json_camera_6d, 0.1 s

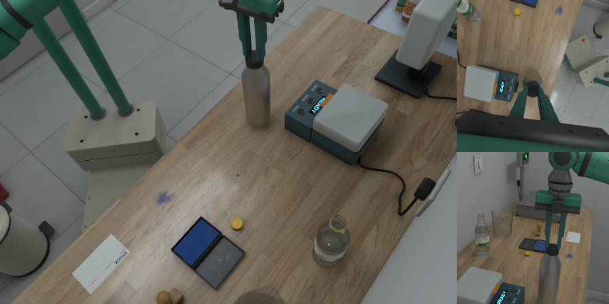R 60 -234 853, 11 53 84, -83 -42 37, 26. Camera 862, -11 -53 -84
{"arm": {"position": [0.060, -0.234, 0.853], "rotation": [-0.551, 0.739, -0.388, -0.827, -0.420, 0.373], "gripper": 0.026}}

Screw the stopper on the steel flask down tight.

{"arm": {"position": [0.063, -0.222, 0.872], "rotation": [-0.552, 0.737, -0.390, -0.827, -0.422, 0.373], "gripper": 0.026}}
